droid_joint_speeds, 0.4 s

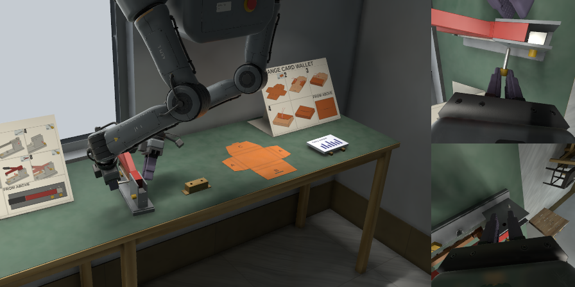R joints -10 -9 -32 68 -50 -59 6, 133 152 98, -36 47 -80, -84 21 50, 22. L joints -40 -11 33 101 -53 -38 85, 158 267 96, 33 -30 -89, -89 21 -40, 14. Torso joints 648. Base. Camera -1145 941 970, 68 -58 -45, -63 -77 4

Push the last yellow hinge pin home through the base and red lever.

[0.08, 0.03, -0.10, -0.05, -0.03, 0.08, 0.13, 0.76, -0.09, 0.03, -0.16, 0.05, 0.14, 0.04, 0.02, 1.00, 0.001, 0.000, 0.000, 0.000]
